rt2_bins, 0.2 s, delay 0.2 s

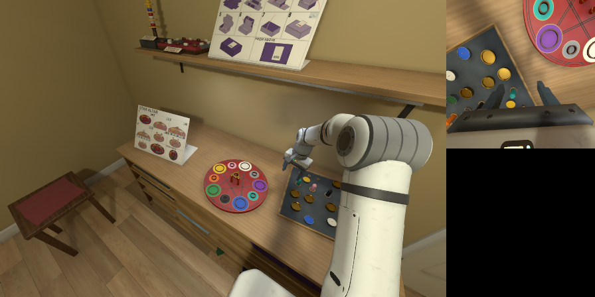R 612 197 136, 1 1 -100, 27 96 1, 70. Base. Camera -6 197 743, 63 42 -65, 55 -83 0

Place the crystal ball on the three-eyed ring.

0 146 92 128 129 128 138 94 128 128 128
